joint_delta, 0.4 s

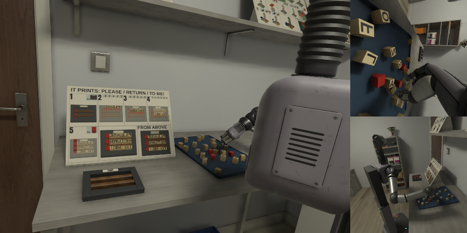R joints 132 135 61 101 -70 -81 -123, 298 -459 62, 60 -9 -79, 16 99 0, 18, tips 13 18 104, 13 60 105, 5 37 63, -8 34 56. Torso joints 821. Base. Camera 74 439 379, 46 -86 -23, -86 -49 10

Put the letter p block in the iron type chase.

R518485457466496523476501t500500500i500501500m500500500r500500500 B500500500
